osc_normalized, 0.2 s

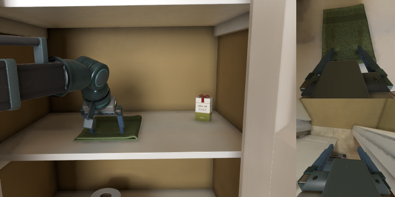R 793 -169 785, 0 0 -100, 0 -100 0, 80. L 307 831 840, 2 64 -77, 100 -4 0, 80. Camera 432 131 1065, 0 98 -18, 100 0 -1

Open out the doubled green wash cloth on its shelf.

[0.000, 0.000, 0.000, 0.000, 0.000, 0.000, -1.00, -0.002, -0.095, 0.000, 0.000, 0.000, 0.000, -1.00]
